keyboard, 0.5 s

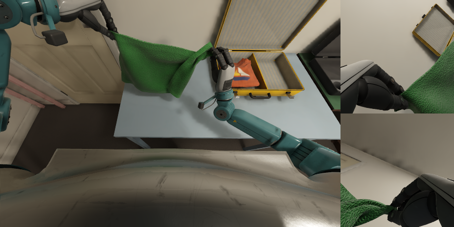R 148 273 351, -34 -23 91, 8 -97 -21, 0, tips 15 42 124, 21 56 125, 5 49 123. L -177 212 359, 16 92 34, -48 38 -79, 0, tips 16 -40 126, 23 -54 127, 4 -49 126. Base. Head 1 66. Camera 554, 0 91 41, 100 0 0

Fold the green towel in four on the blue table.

R> a10 f26 w1 k7 l2 L> d21 r49 w2 i4 e2 j1
